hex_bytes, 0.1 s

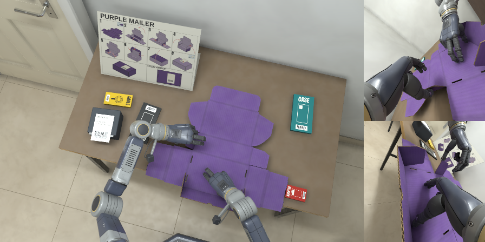R 126 1483 226, 2 98 18, -64 -13 76, 96, tips 14 -14 122, 24 106 124, 6 107 125, -10 40 66, -22 39 60. L 36 1404 384, 48 87 12, -88 45 16, 59, tips 15 -9 124, 23 -83 125, 6 -83 125, -10 -40 66, -22 -39 60. Base. Camera 2279, -1 95 32, 100 1 0

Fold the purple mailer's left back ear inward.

7FD80280887D86480900080E80B80E8008008007FD7F27F98008008008008008007F77758897908807CB677800800800800800800800800800800800800800800800800800800
